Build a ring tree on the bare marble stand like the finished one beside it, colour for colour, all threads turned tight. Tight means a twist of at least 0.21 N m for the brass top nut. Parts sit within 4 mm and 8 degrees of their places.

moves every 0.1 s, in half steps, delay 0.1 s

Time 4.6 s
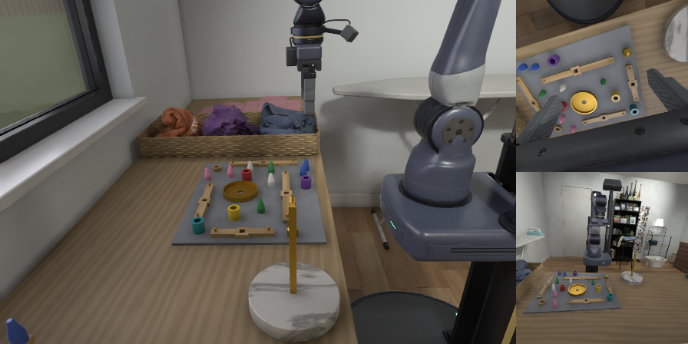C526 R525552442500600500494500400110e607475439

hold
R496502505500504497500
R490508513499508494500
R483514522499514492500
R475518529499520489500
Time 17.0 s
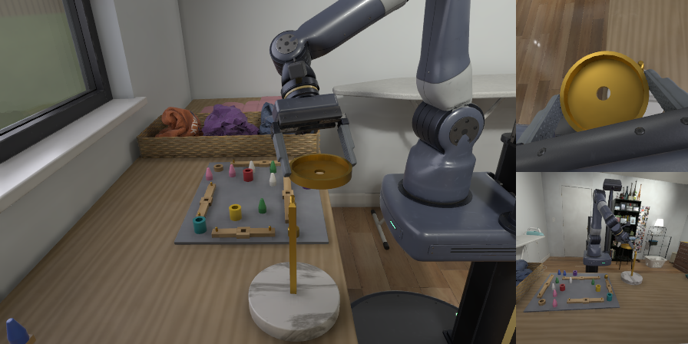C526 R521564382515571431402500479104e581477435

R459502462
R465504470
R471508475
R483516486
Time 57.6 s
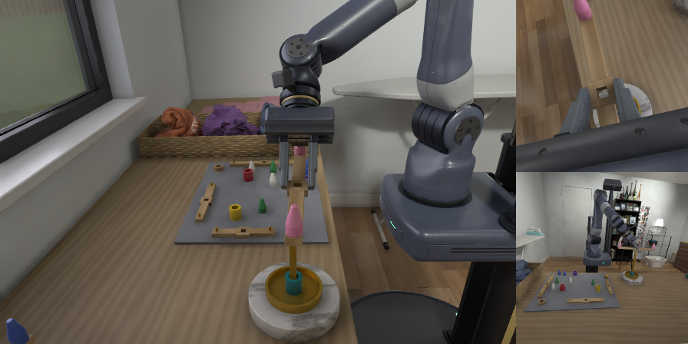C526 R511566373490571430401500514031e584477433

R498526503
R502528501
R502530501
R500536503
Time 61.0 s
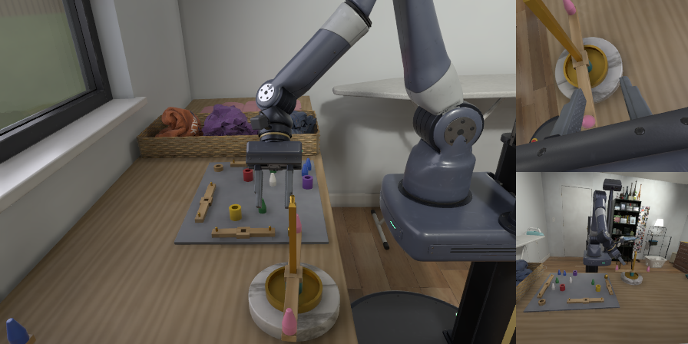C526 R500589404493575434401500511046e562484440

R453506595507496501500
R454512596507496501500
R454520596508496499500
R453528595508498499500
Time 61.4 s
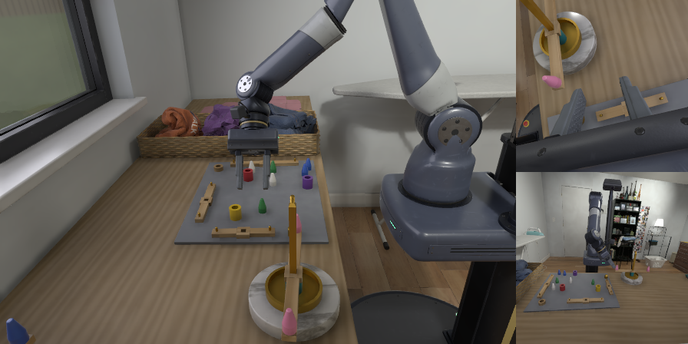C526 R489593428495579439400500507046e554489449

R457540586506498499500
R461552581506498499500
R469564565504498501500
R477570548504498501500
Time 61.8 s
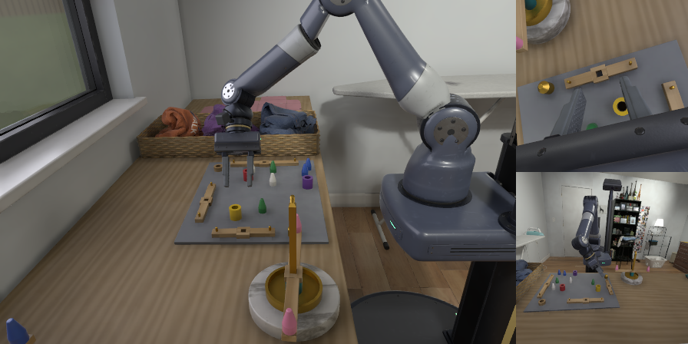C526 R480605444497581441400500506046e543499458

R485564526504498501500
R493548509
R499524502
hold
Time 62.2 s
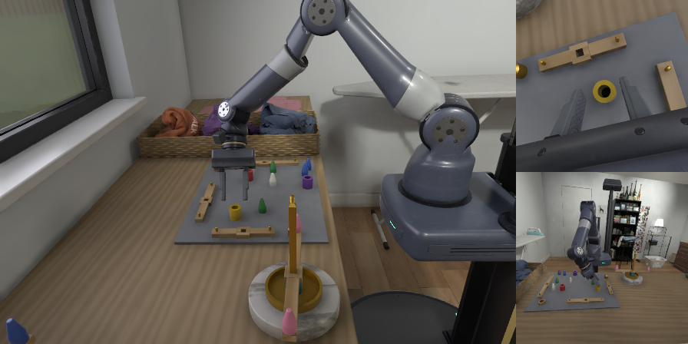C526 R479614446497582442400500505046e537506461

hold
R503498500
hold
hold
R503498500
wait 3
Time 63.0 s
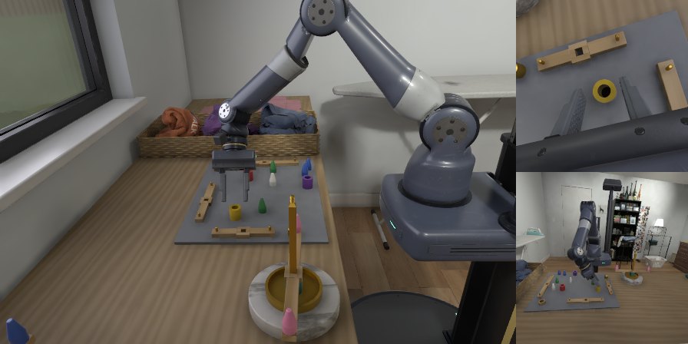C526 R479614446497582443400499505046e537506461

R502516497
R504532495
R502536494
R502532494
R501518496
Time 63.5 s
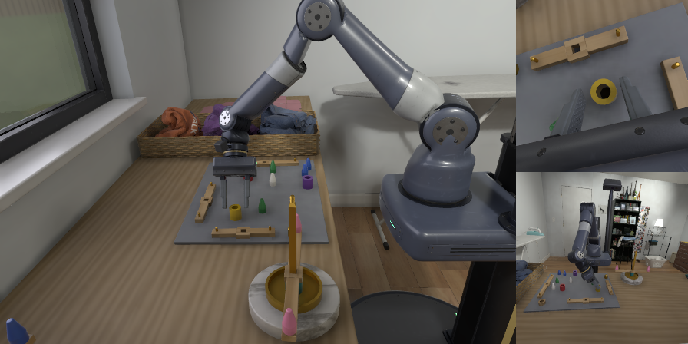C526 R479621445497582443400499505046e534510461

hold
R503500500
R503498500500500500474
hold
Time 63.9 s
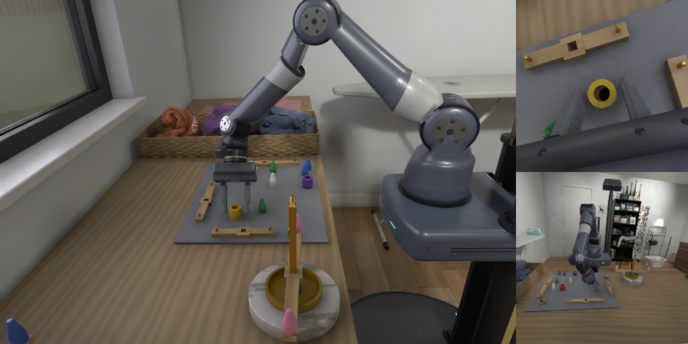C526 R479622445497582443400500505045e533510461

hold
hold
hold
hold
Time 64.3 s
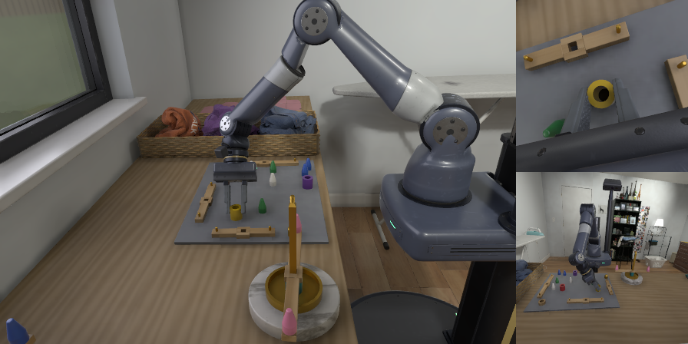C526 R479622445497582443400500505029e533510461

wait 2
R502480501
R502458497
R513440480
R525432461
R535428443
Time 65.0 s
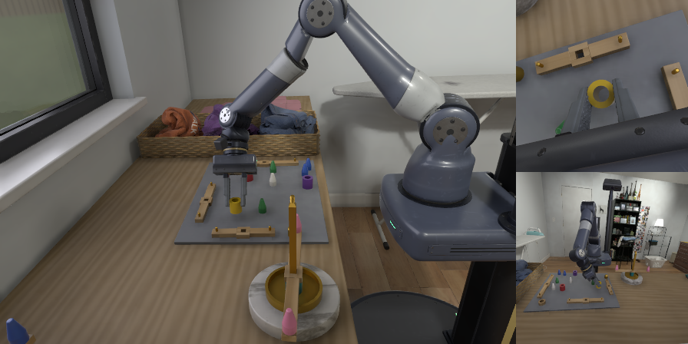C526 R481612442497582443400500505029e540502457

R542430431
R544432425
R545432424
R545432424
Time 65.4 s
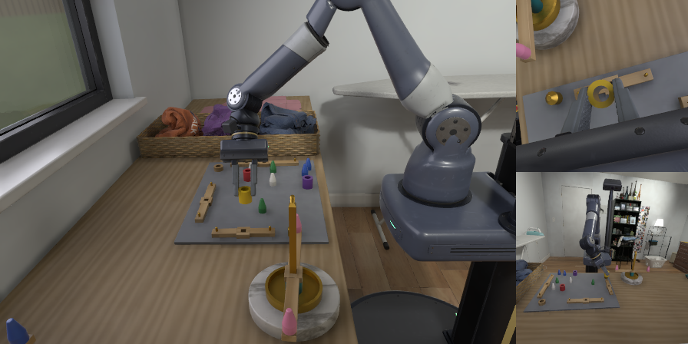C526 R489598427497582443400499505029e553490447

R545432424
R544432425
R545432426
R547432425
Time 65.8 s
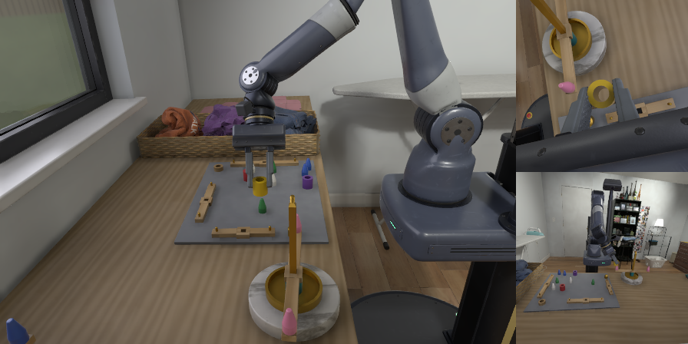C526 R499583410497582443400500505029e569481440

R544434425
R544434425
R543434427
R538442436
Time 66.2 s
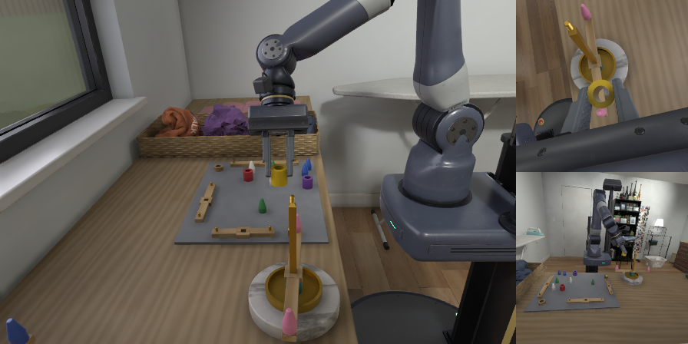C526 R509568393497582443400500505029e584476436

R532456446
R524476463
R516494477
R506502489
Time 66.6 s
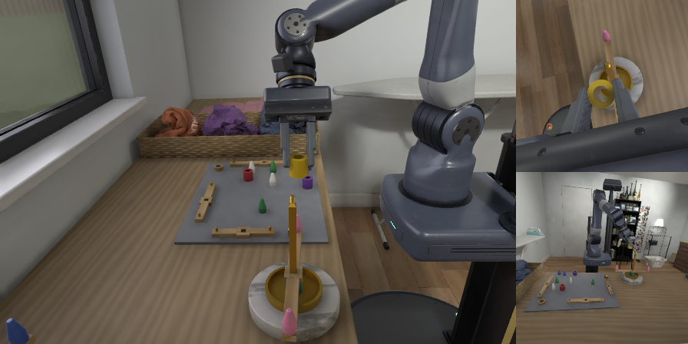C526 R516561382497582443400500505029e590475436

hold
hold
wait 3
R500500503
hold
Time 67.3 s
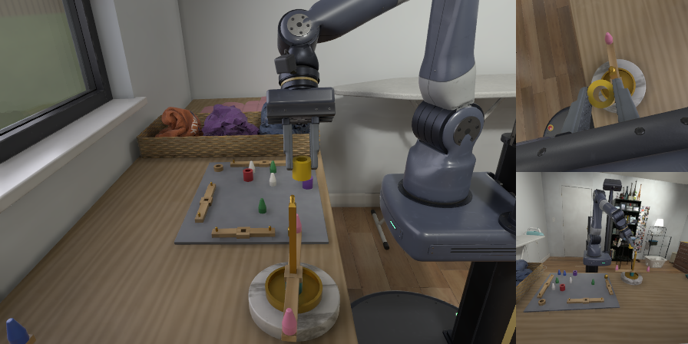C526 R515561381497582443400500505029e590476436

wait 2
R491500485
R484504469
R480508461
R483510464
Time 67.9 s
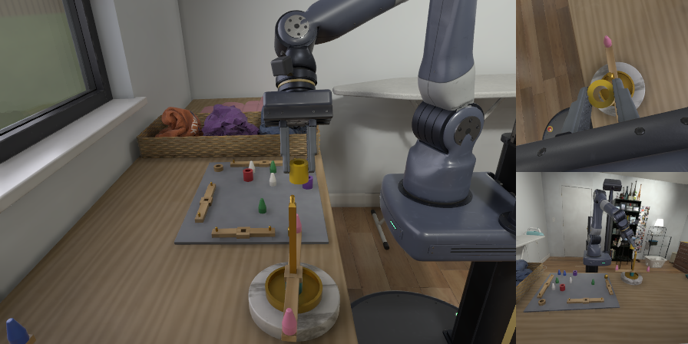C526 R513562377497582443400500505029e585476433

R489514476
R496522489
R498526499
R502528501
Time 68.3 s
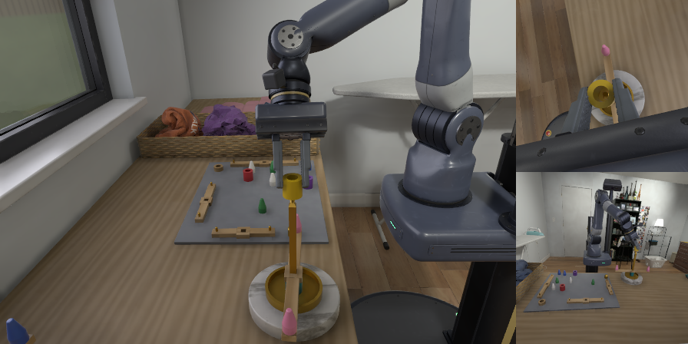C526 R511566372497582443400500505029e581477431

R502532501
R502538501
R500552503
R500568503
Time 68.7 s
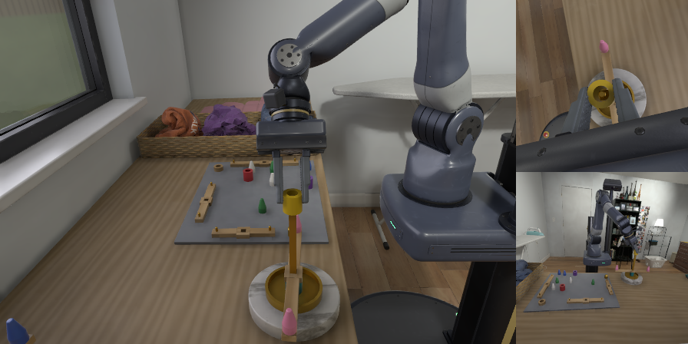C526 R511575372497582442400500505029e576479429

R500580503
R502584501
R503584502
R502576504
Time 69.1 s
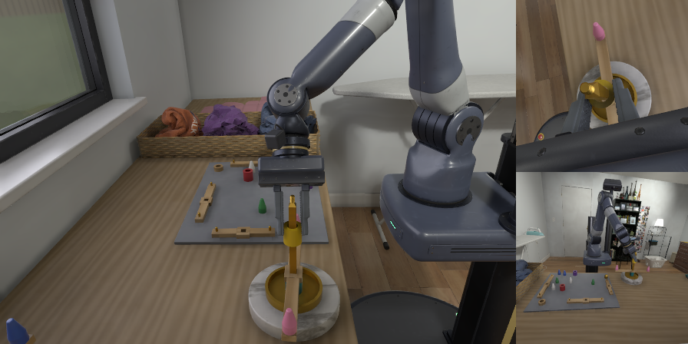C526 R510592372497582442400500505029e565484425

R500560503
R502540501
R502520501
hold
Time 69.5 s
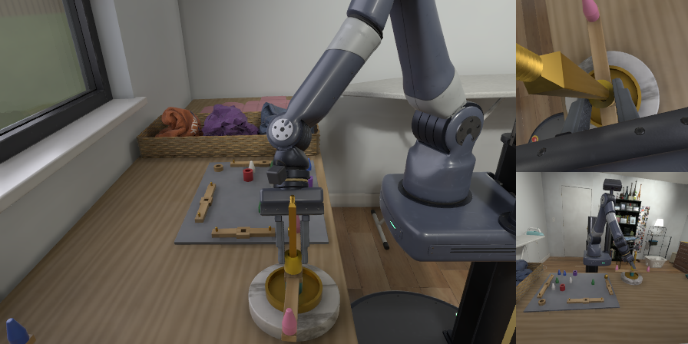C526 R510604372497582442400500505029e558488423

hold
R502498501500500500517
hold
hold
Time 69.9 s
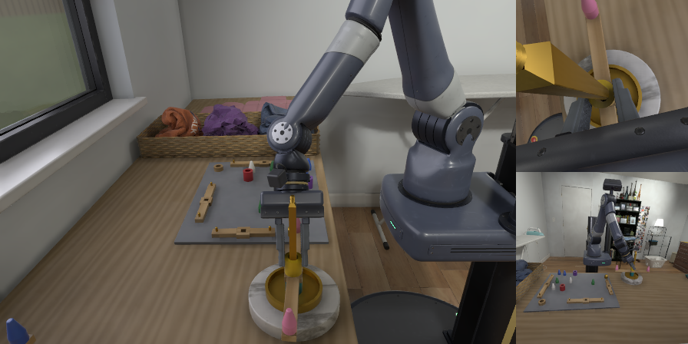C526 R510604372497582442400500505034e558488423

hold
hold
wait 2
R501484511
R501468524
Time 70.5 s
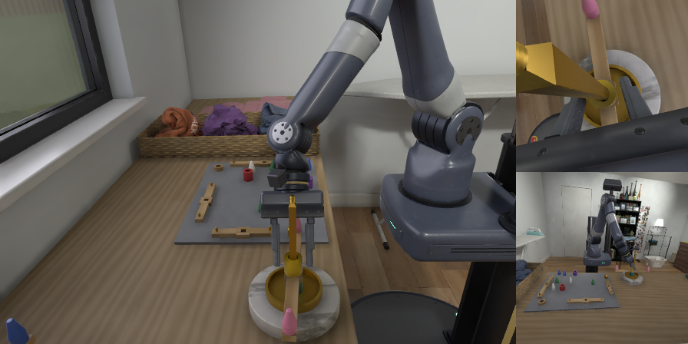C526 R511604372497582442400500505046e559487423

R501454537
R500444548502502501490
R493444561
R485450570503500500500
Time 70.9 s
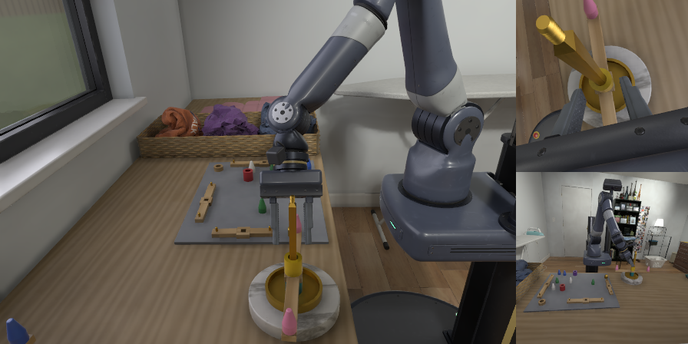C526 R510594381496582443400499506038e567482430

R476468578504500498500
R471486582506500499500
R471496592507498501500
R473502601507500501500
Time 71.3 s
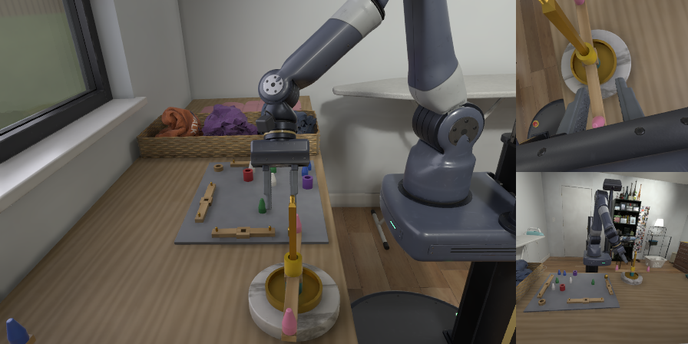C526 R505588398496584446400499506036e568481437

R479506604506500499500
R485508603506500499500
R494508605507500501500
R504510605507500501500
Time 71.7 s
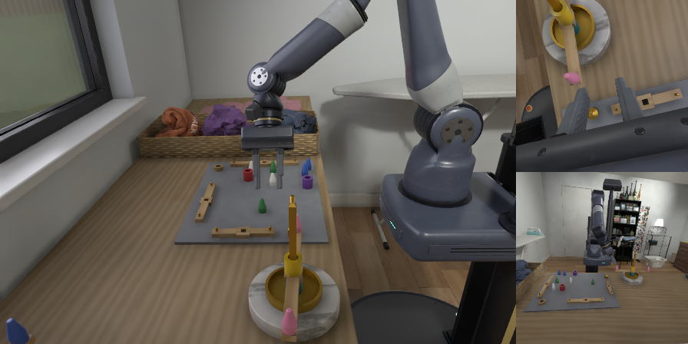C526 R501589421497586449400499505036e565483444

R512510604508500499500
R521512603
R530512600506500499500
R534514599507500501500
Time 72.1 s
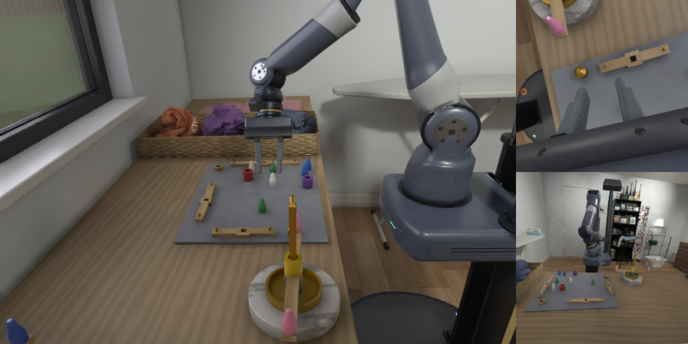C526 R504592444497588453400499506036e565484452

R540514598507500501500
R544516596506500499500
R549516592507500498500
R553518591508498499500
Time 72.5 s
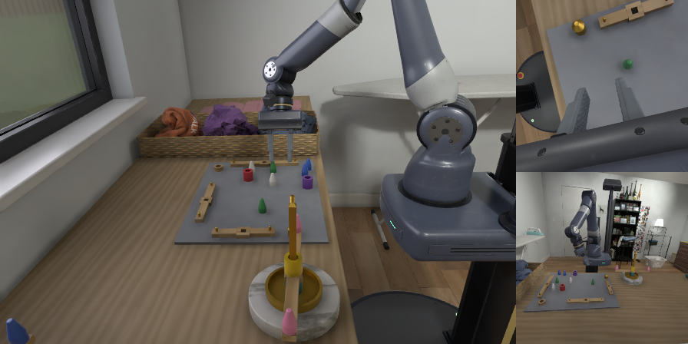C526 R514595468497590457400499506036e567484461

R555522589508498499500
R555524589507500501500
R549526590507500501500
R543530590507500498500
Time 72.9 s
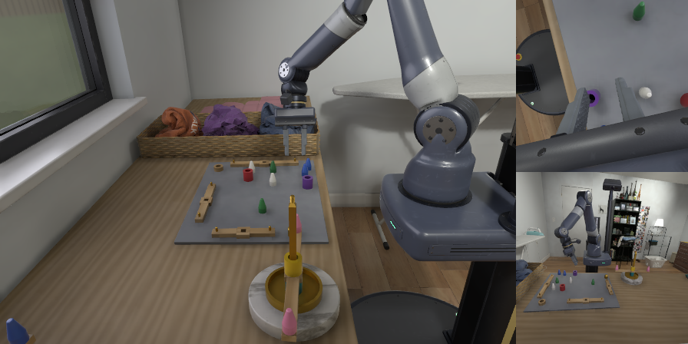C526 R524600485497592461400499505036e570486469

R531538583507500498500
R524544573506500499500
R515544545506500499500
R507538521
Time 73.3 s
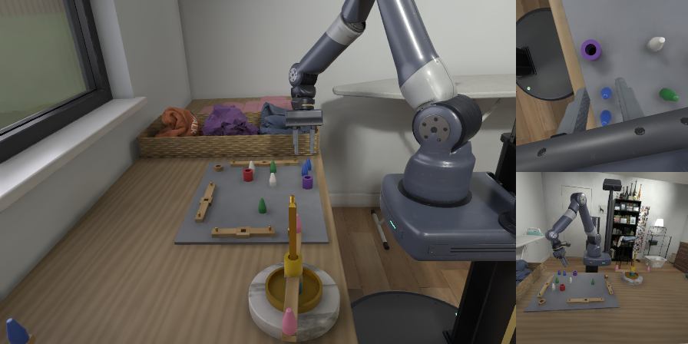C526 R531610503497594465400499506036e568492480

R501522506
hold
R500500500
hold
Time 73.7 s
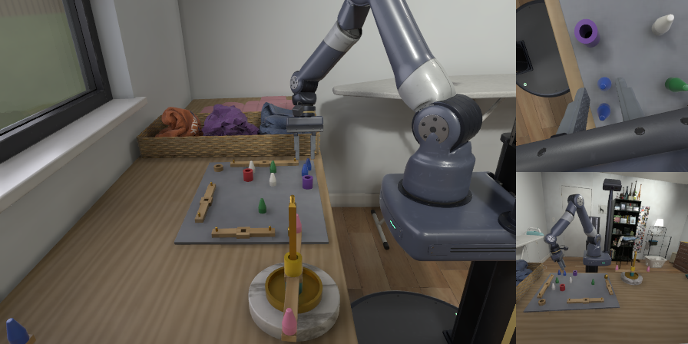C526 R531613504498594466400500506036e567493481

hold
hold
R500498497
R501498496
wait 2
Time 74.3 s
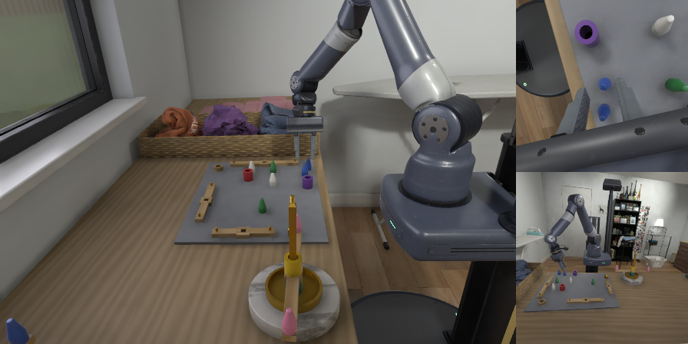C526 R531612503498594466400500506036e567493481

hold
R501514498
R501530498
R501542496
R501544493
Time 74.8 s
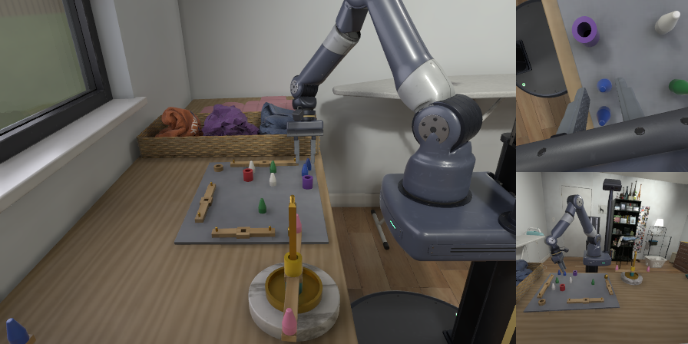C526 R531618503498594466400500505036e565496484

R501540493
R501530496
R501518498
hold
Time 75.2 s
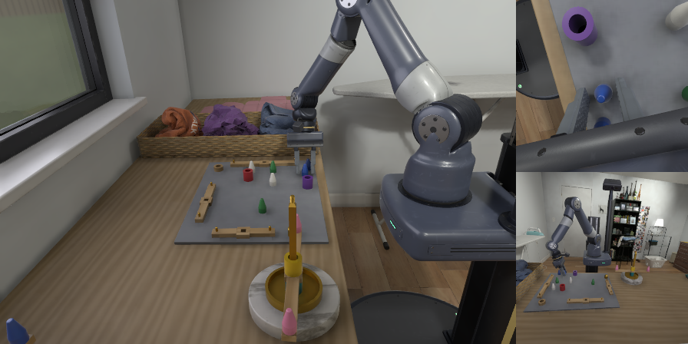C526 R531625502498594466400500506036e562499487

hold
R500498500500500500474
hold
hold
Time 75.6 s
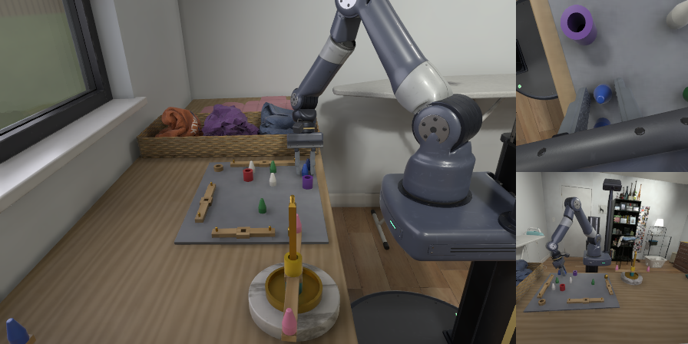C526 R531625502498594466400500506024e562499487

hold
hold
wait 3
R501484498
R500468500
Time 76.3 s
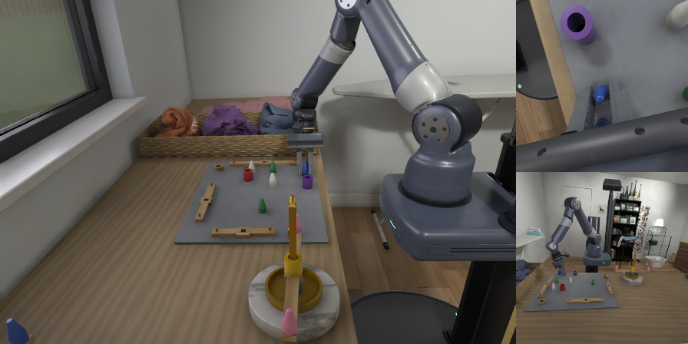C526 R531624502498594466400500506020e562499486

R499458504
R495458509
R489470517
R483482528
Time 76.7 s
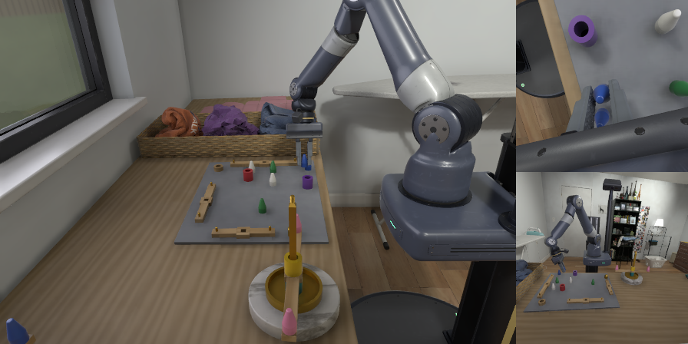C526 R530616504498594466400500506020e565495483

R476488540
R472488549
R473488547
R479494537
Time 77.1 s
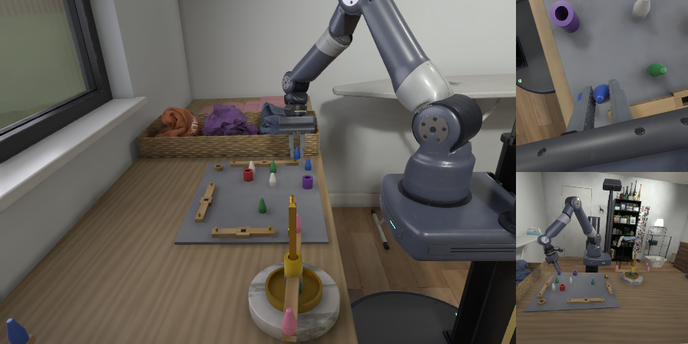C526 R524613514498594466400500505020e563499487

R485506522
R494516511
R498512503
R500504500
